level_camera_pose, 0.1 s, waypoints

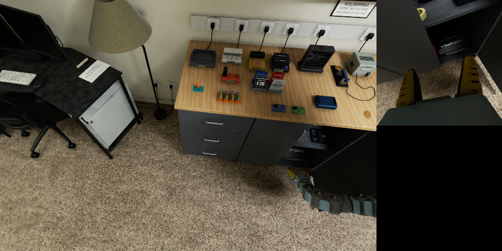R 730 1373 458, 19 60 78, 97 -1 -23, 92. Base. Camera 1843, -2 85 53, 100 2 0
R682843364519560578597499477092 B500500500

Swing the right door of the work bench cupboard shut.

R691848355522560577597498474092
